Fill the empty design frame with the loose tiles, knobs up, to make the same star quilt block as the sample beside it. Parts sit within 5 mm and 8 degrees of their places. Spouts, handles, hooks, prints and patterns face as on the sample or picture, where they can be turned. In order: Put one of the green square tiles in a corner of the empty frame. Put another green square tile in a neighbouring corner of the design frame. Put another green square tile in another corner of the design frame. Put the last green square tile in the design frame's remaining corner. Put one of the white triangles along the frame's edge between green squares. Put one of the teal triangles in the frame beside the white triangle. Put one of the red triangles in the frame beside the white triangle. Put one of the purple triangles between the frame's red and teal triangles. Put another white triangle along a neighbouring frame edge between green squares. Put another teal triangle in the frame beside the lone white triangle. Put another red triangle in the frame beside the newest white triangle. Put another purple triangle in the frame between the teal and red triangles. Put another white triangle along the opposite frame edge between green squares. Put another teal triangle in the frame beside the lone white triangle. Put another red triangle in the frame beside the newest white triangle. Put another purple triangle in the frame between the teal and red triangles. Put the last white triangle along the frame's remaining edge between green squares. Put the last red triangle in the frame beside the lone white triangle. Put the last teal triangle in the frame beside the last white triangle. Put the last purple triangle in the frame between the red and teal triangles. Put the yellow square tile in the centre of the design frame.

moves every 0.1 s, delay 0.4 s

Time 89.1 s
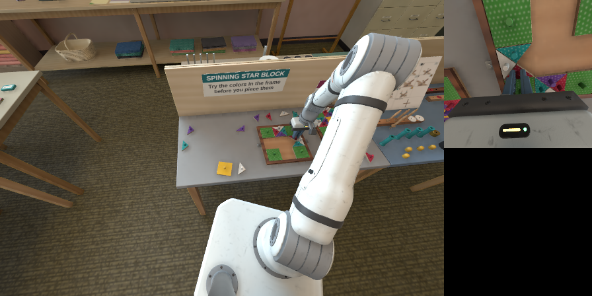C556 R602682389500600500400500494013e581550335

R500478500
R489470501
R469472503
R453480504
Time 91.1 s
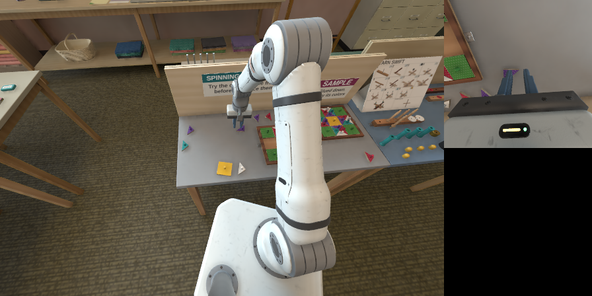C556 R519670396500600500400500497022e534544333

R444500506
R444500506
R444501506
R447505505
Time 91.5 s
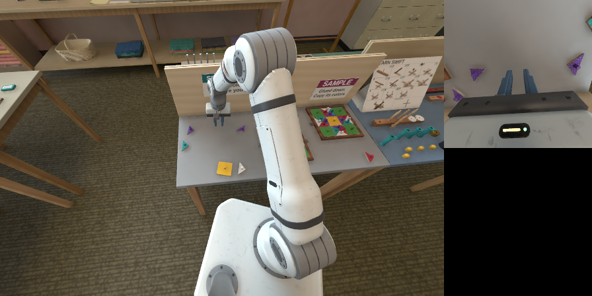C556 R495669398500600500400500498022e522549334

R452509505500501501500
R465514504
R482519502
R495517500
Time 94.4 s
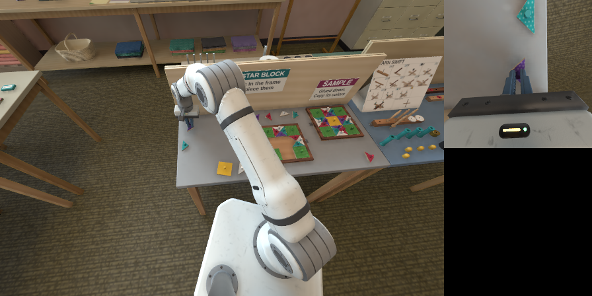C556 R467673401500600500400500498009e509559336

R555500491499498499500
R555500491500497499500
R555500492
R555500492500498500500
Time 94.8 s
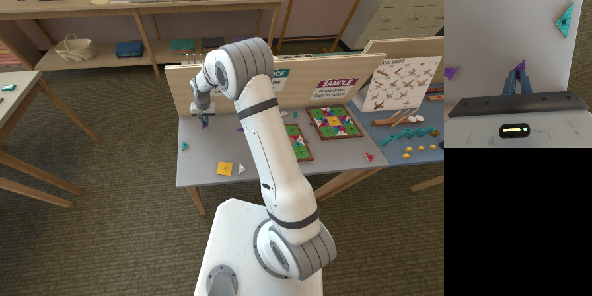C556 R489669398499600500400499495009e521549334

R555500492500498500500
R555499492500498500500
R555499492500498499500
R554500491500497499500
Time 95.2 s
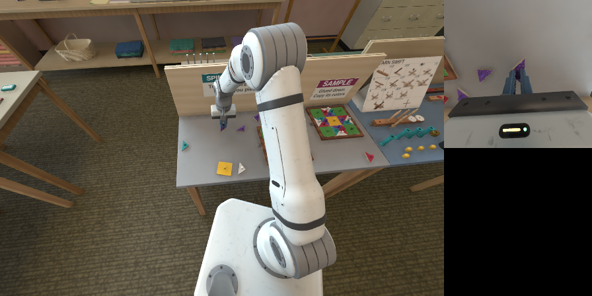C556 R512670395499600500400500491009e533543332

R554500492
R555500492499498500500
R555500492499498500500
R555500492500498499500
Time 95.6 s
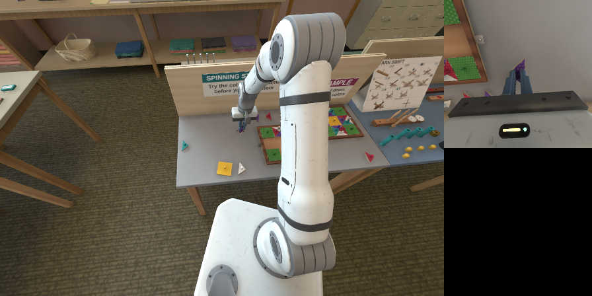C556 R536670391499600500401499488009e545540331

R555499491500498499500
R555499492500497500500
R555501492
R553503492500498499500
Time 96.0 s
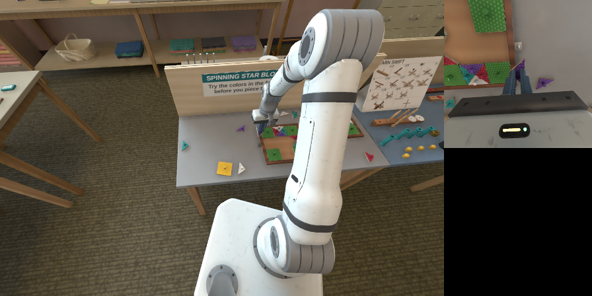C556 R559670388499600500401499485009e557539329

R548508493500498499500
R540514494500498499500
R525519496
R510520499
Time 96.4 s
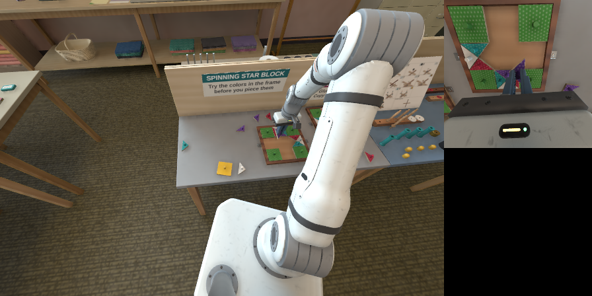C556 R583670385499600500402499482009e570539327

R501513500500500500500
hold
hold
R500499499
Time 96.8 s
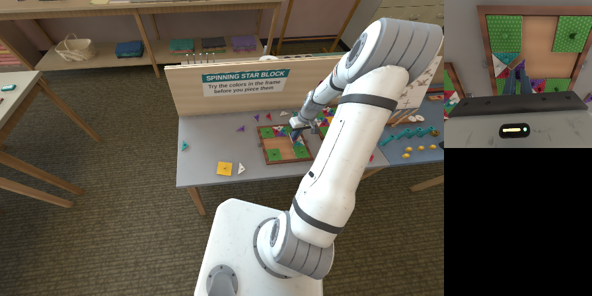C556 R597676383499600500402499479009e577544330

hold
hold
R500505500
R500509499
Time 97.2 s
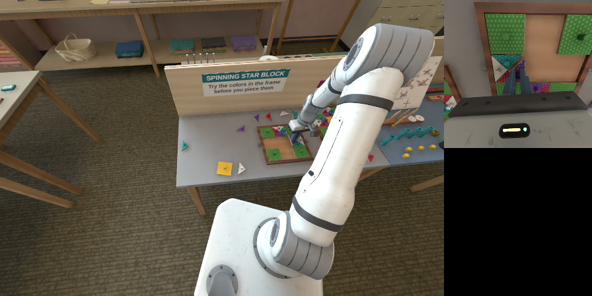C556 R597678383499600500402499479009e578545331

R501510500
R503507500
hold
R501501500
hold
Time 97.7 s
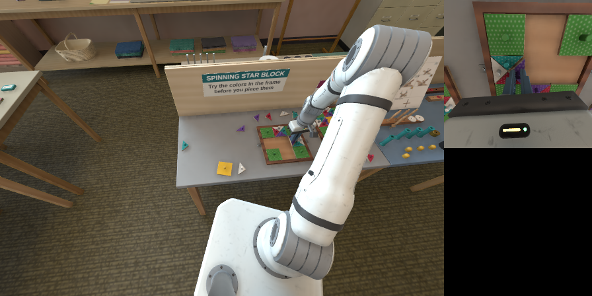C556 R597681382499600500402499479009e578547332

R500500500500499500500
hold
hold
R500500500500500500513
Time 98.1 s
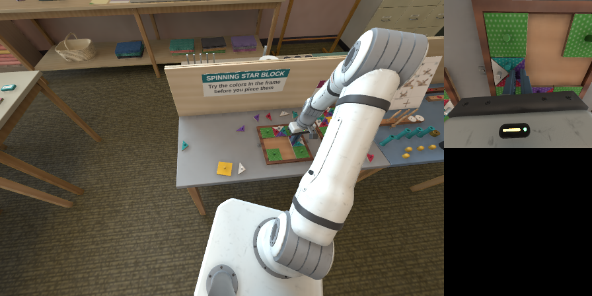C556 R598682383499600500402499479009e579547333

hold
hold
hold
R500498500
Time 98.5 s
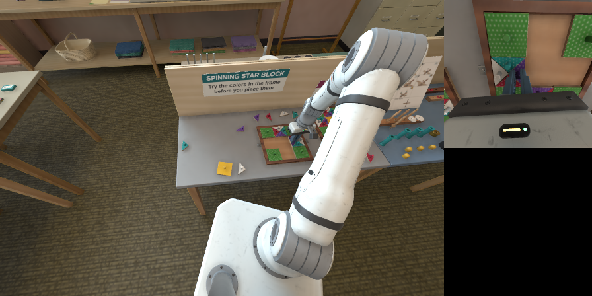C556 R598682383499600500402499479012e579547333

R499486500
R496473498
R482470489500502500500
R467476480500504500500
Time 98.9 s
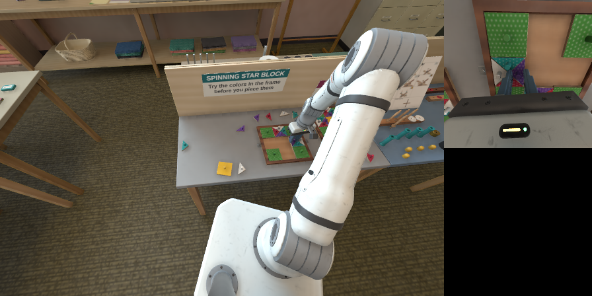C556 R598682383499600500402499479022e579547333

R456485475500505500500
R452493473500505500500
R451498472500505500500
R451499473500505500500
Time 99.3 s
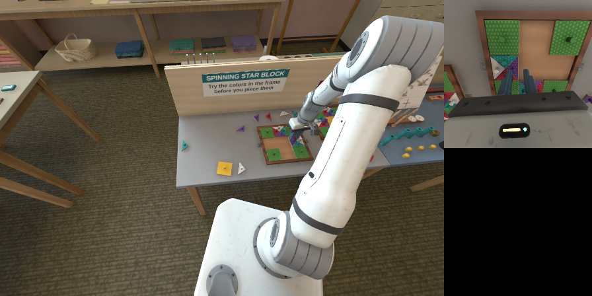C556 R590671379500600500402500481022e573538325

R451499473500505500500
R452500472500505501500
R452500472500505501500
R452500473499505501500
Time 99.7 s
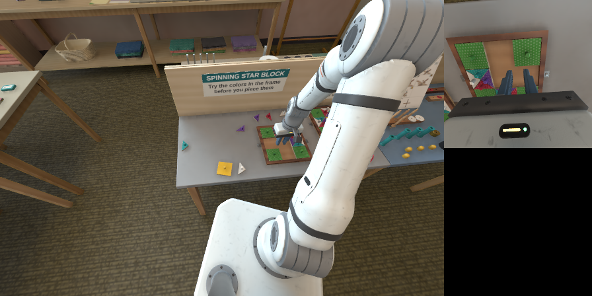C556 R570669367500600501401500489022e562531319

R451501473499505500500
R452503474500504500500
R456507475500504501500
R463511479500504501500
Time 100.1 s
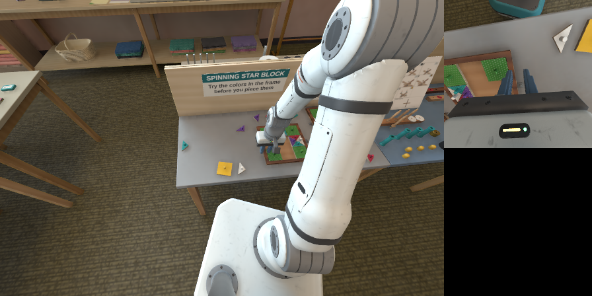C556 R550670355500600500400500496022e551527314

R477517487
R490520495
R498514499
hold
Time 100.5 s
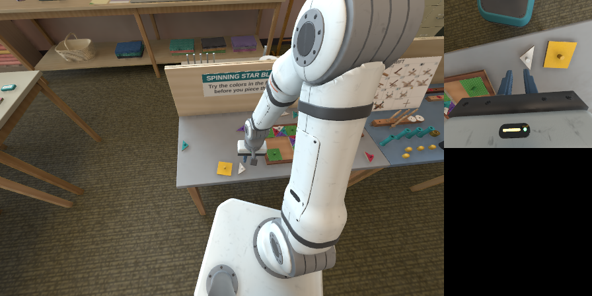C556 R531672345500600501400500502022e540527312

R500500500
hold
hold
hold
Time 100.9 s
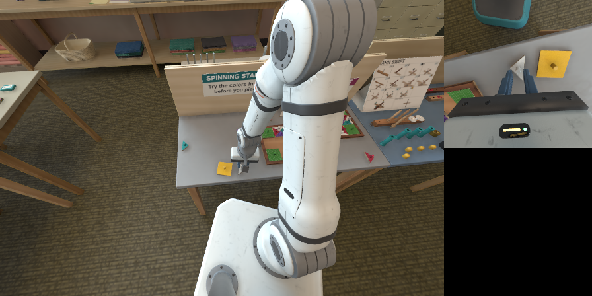C556 R529678343500600500400500503022e536530316

R500507500
R500514500
R500515500
R500511500
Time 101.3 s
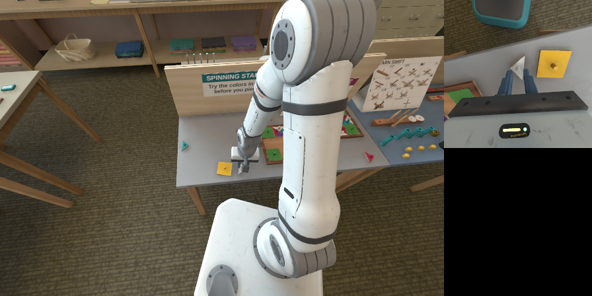C556 R529678343500600500400500503022e537530317

hold
R500502500
hold
hold
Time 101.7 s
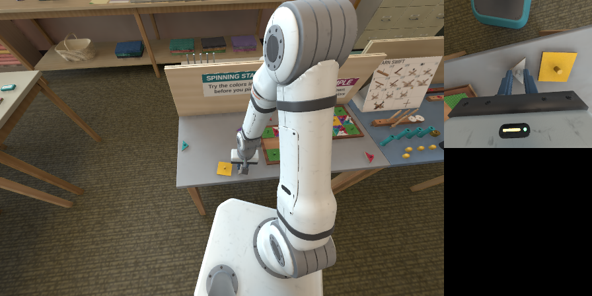C556 R529683343500600500400500503022e535534322

R500499500500500500478
hold
hold
hold
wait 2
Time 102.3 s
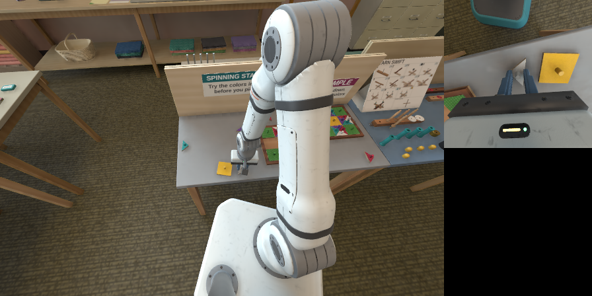C556 R529684343500600500400500503021e535534322

R500498500
R500487500
R502475502
R512470511500497500500
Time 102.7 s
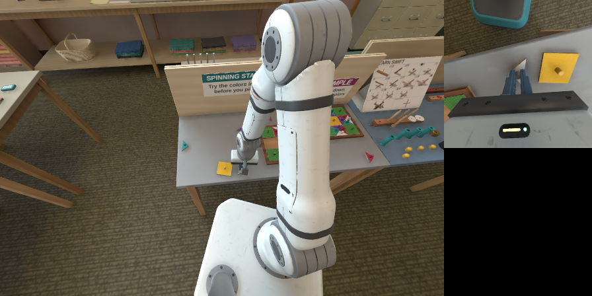C556 R529684343500600500400500503009e535534322

R523472522500494500500
R532481532500493500500
R536490535500492500500
R537497537500491499500
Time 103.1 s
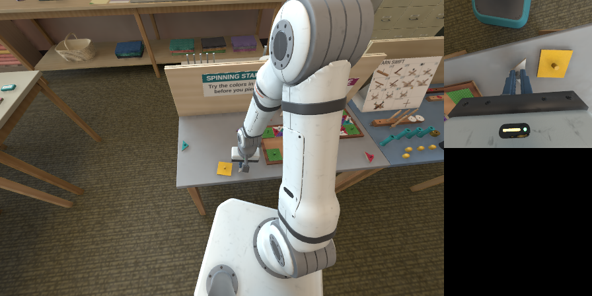C556 R531675346500600501400500501009e539529315

R537499537500492499500
R537502537500492499500
R536504536500492500500
R532509533500492500500
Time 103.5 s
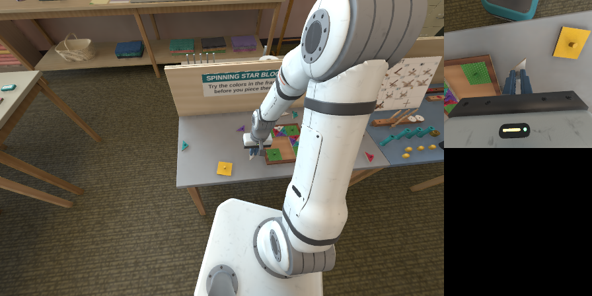C556 R545670360499600500401499489009e548529316

R527514527501493499500
R516518516501496499500
R506519506
R500513501
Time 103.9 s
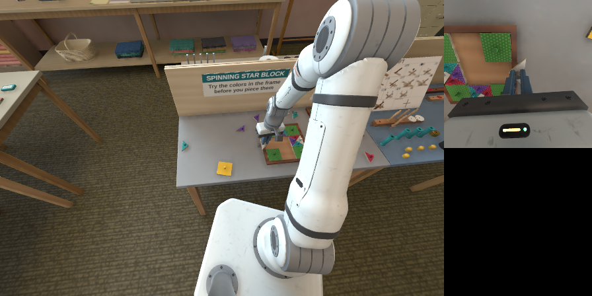C556 R560672375499600500402499478009e556535324

hold
hold
R500499499
hold
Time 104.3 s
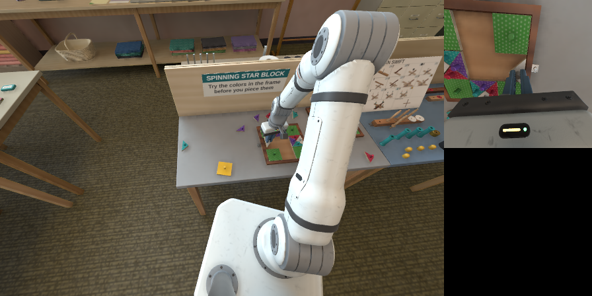C556 R564679379500600500403500474009e559540331

hold
R500504500
R500509500
R498510500
R497507499
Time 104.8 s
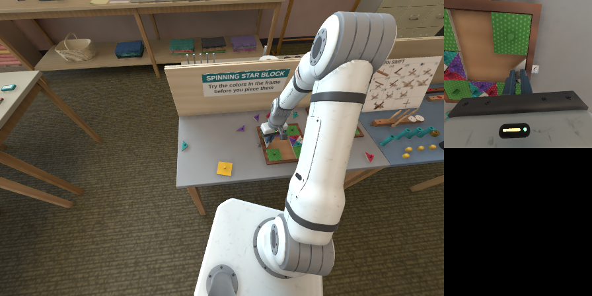C556 R564679379500600501403500475009e559540331

hold
R499501499
hold
hold
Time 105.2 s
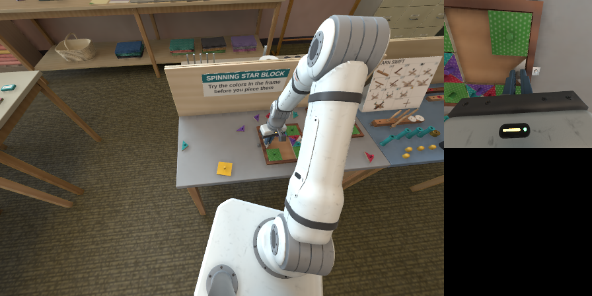C556 R563682379500600501403500475009e559542333

R500500500
hold
hold
hold
R500500500500500500513
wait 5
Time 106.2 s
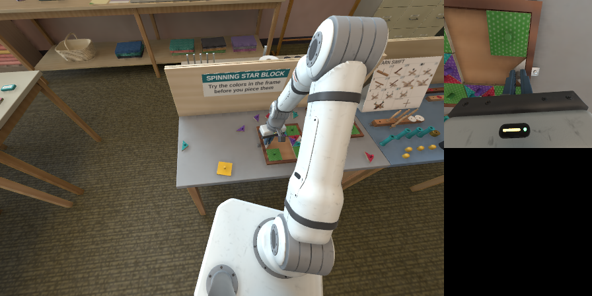C556 R563682379500600500403500475011e559542333

R500494500
R499482500
R491472499500498500500
R473471499500495500500
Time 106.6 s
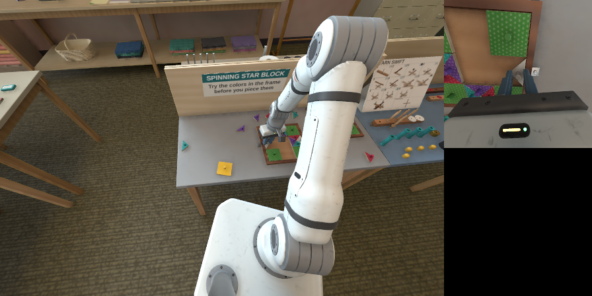C556 R563682379500600500403500475022e559542333

R455478499500492500500
R446488499500491500500
R444495499500491500500
R443499499500491500500
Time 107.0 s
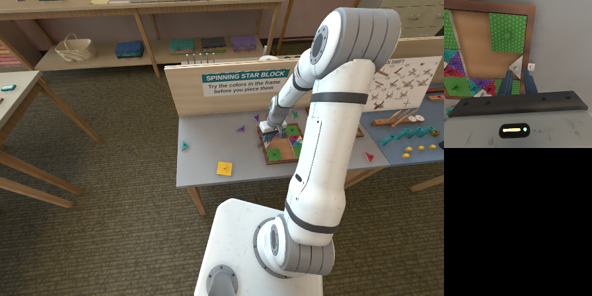C556 R558673379500600501404500471022e555537327

R442500499500491501500
R442500499500491501500
R443500499500491501500
R443500499500491500500
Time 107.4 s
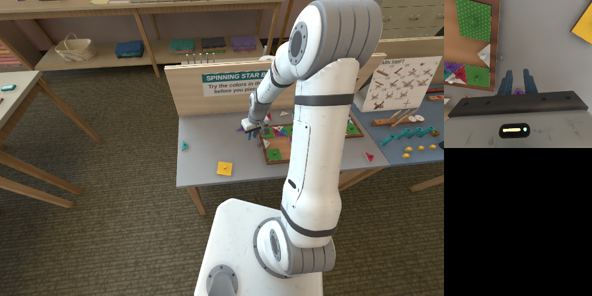C556 R535670378500600501409501459022e543535324

R443500499499491500500
R443500499500490501500
R443500499500490501500
R443499499500491501500
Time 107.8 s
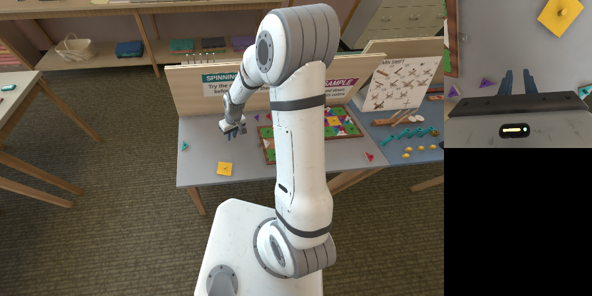C556 R510670377500600501415500447022e530537324

R442500499500491500500
R443501499500491500500
R445504499500491501500
R450508499500492501500
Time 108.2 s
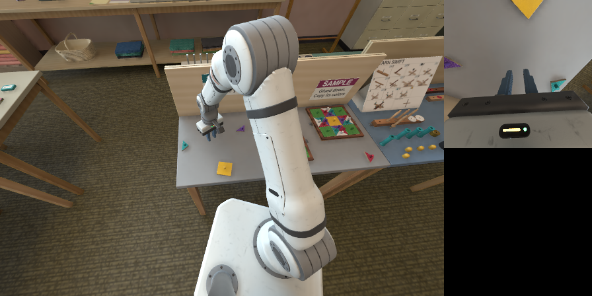C556 R486669377500600500423500436022e517541323

R461513499500494500500
R478518500
R492518500500499501500
R499511500
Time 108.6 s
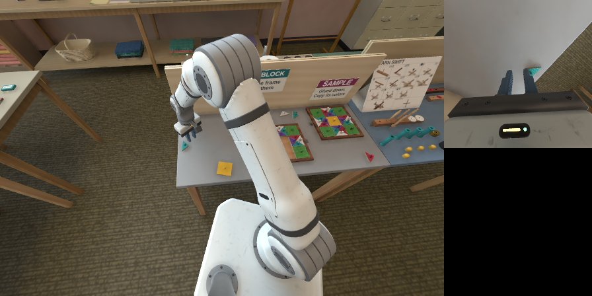C556 R463671376500600500432500427022e505548323

hold
hold
hold
R500507500
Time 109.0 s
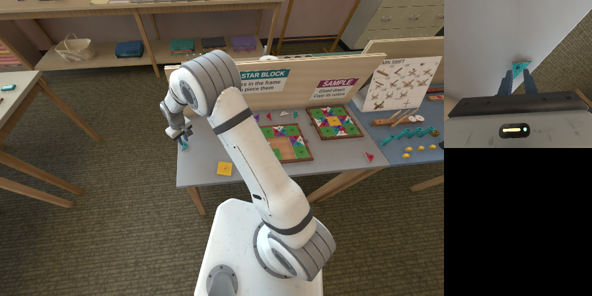C556 R457678376500600500434500425022e500554325

R500514500
R500515500
R500510500
R500505499
R500502500
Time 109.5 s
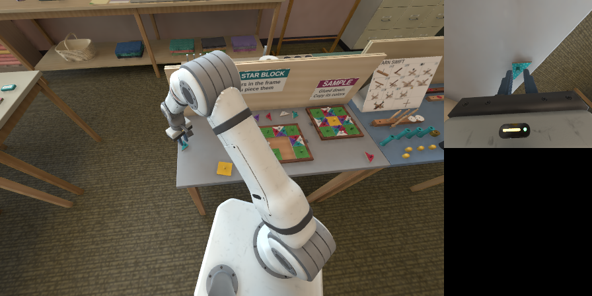C556 R457680376500600500434500425022e499556326

R500500500
hold
hold
hold
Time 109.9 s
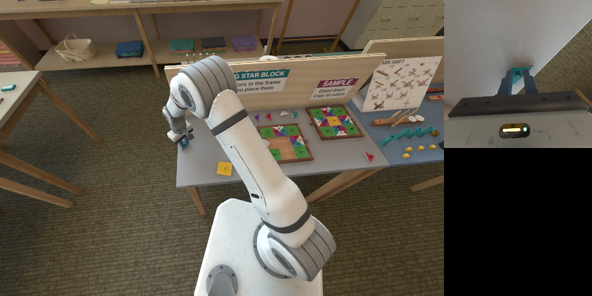C556 R457684376500600500434500425022e499557327

R500500500500500500478
hold
hold
hold
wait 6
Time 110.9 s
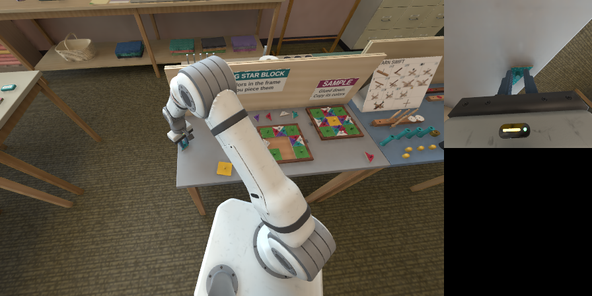C556 R457684376500600500434500425014e499557327

R500492500
R501479500
R509470500500504500500
R523470501500510500500
R537477502500516500500
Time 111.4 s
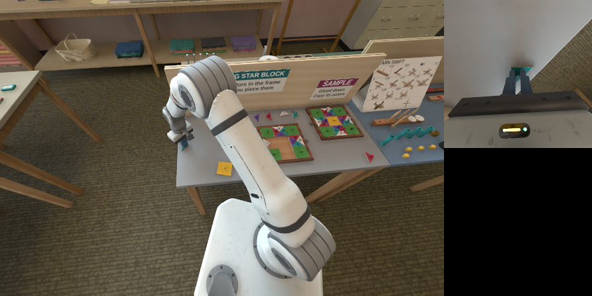C556 R457684376500600500434500425009e499557327

R546486503500518500500
R549493503500519500500
R549498504500519499500
R549500503499519499500
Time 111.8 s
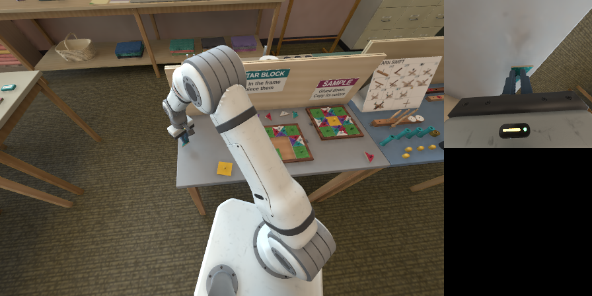C556 R463672376499600500427500431009e506547324

R549500503500518500500
R550500503500518500500
R550499503500519499500
R550500503500519499500
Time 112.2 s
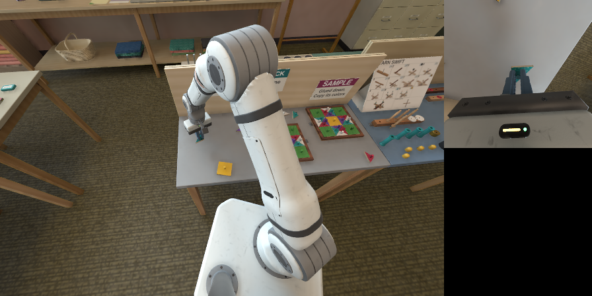C556 R484670378500600500411500454009e517542324

R549500503500518500500
R549500504500518500500
R550500503500519499500
R550500503500519499500
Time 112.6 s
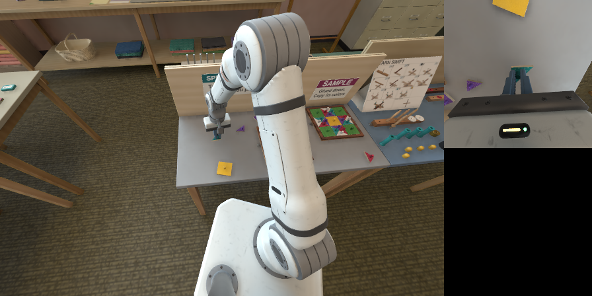C556 R505670379500600500402500480009e528538325

R549499503500519500500
R549499504500518500500
R549500503500518499500
R549501503500519499500
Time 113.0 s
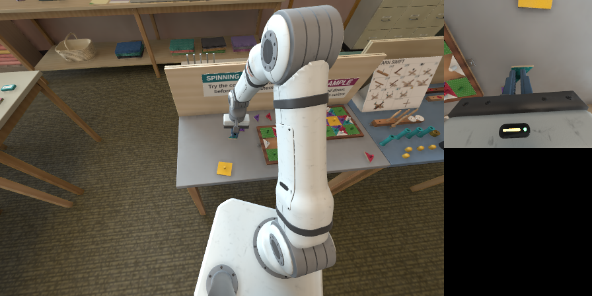C556 R526670381500600500400500507009e540537326

R549502503500519500500
R547505503500518500500
R543511503500517499500
R532516502500513499500
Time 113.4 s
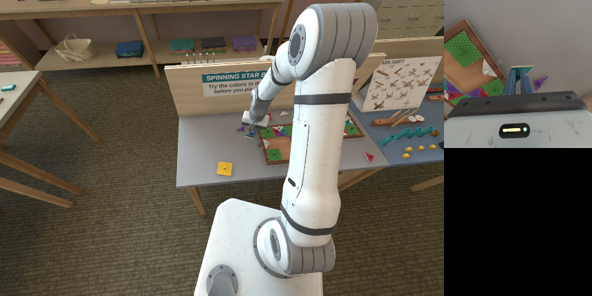C556 R547670383500600500406500534009e551536327

R516520501
R504517500
R500509500
hold
